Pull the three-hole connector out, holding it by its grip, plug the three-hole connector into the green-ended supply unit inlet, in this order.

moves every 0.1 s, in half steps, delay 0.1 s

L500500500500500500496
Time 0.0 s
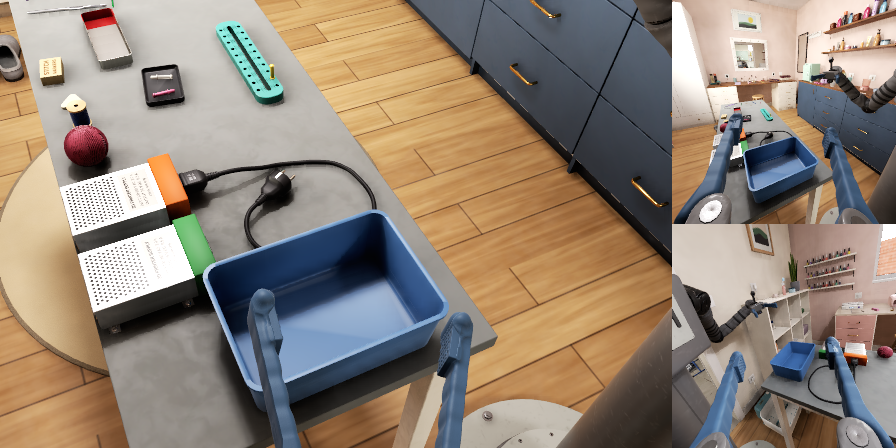C550 R557593428445507417416500555124e651642455 L507596306497507600599517502124e583629233

L496500514501498494500
L490502533501496483486
L478506563502492468500
L469510587499488453488
L462512608496486441500
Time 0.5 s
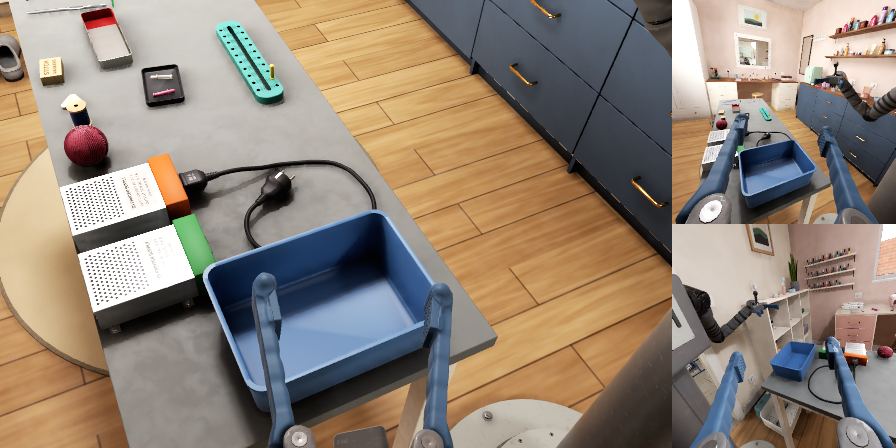C550 R557593428445507417416500555124e651642455 L504596312495507600600505504105e582629234

L460514620491486432489
L458518626483486426500
L458522626475486425489
L458524626464486429500e357418485
L458528626456486434489e334386492
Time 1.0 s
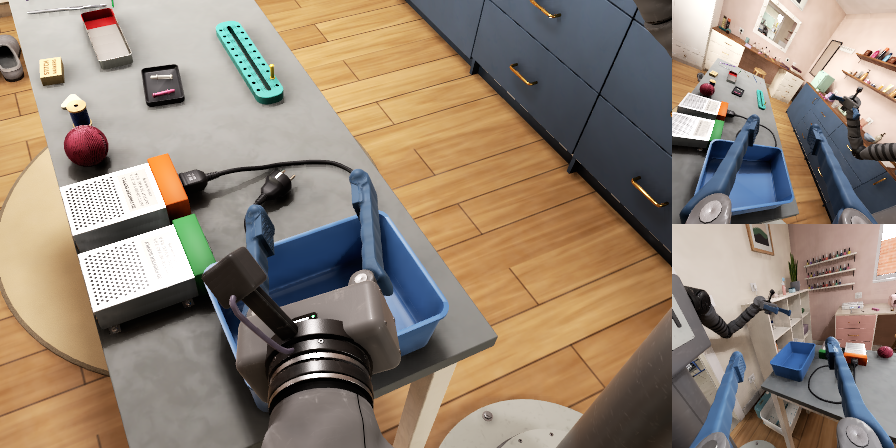C550 R557593428445507416416500555124e651642455 L496600337493520598590458515076e566626234

L462528612453484443500e337372500
L466526588457484459500e361368505
L472522566463484470500e391390518
L474520556467484476500e407430539
L472522556466484478491e410476571
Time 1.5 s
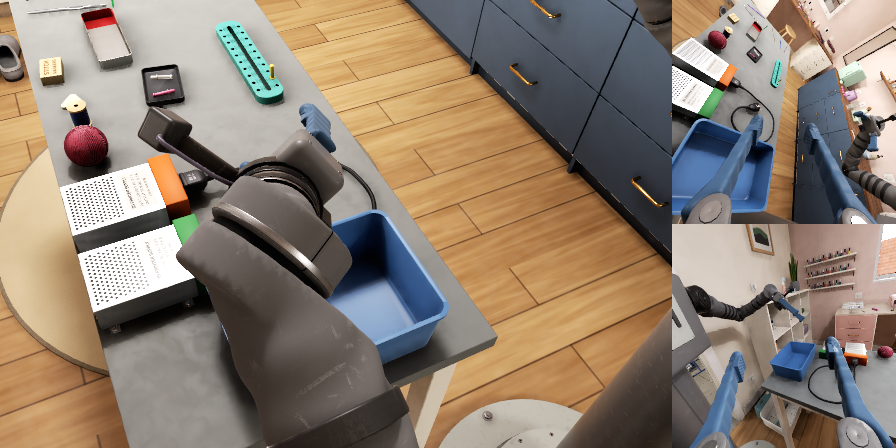C550 R557593428445507416416500555124e651642456 L489605358497550587568438538065e535602234

L471524564461482480500e409506603
L468526569458480481500e406518629
L466530579454474481500e402508651
L462538593445466481500e399484672
L457546604439458483500e400452685
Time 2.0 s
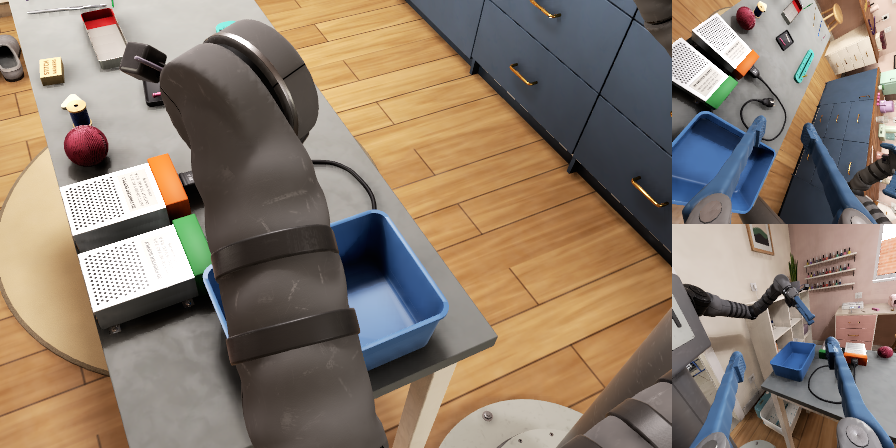C550 R557593428445507416416500555124e651642456 L482611372496573568551443564056e516602255

L453552608437452489500e414430694
L450558605438446496500e432418691
L450566600441440504500e454410688
L450574594447436511500e474408682
L449582587452432518500e495416680
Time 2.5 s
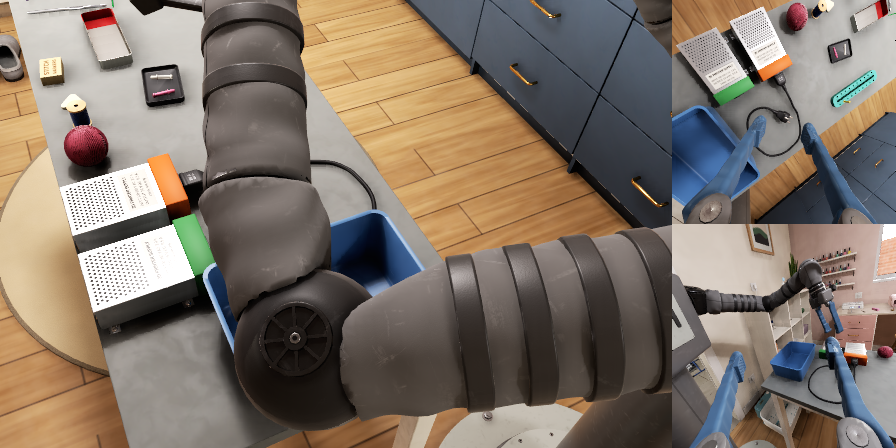C550 R557593428445507416416500555124e651642456 L473623394485595527518476595056e499589294

L448592575461432522500e514434676
L449602564468432527500e533458669
L453610551476438529500e545482652
L459612536483444527500e550502631
L469606521491456524500e547516603
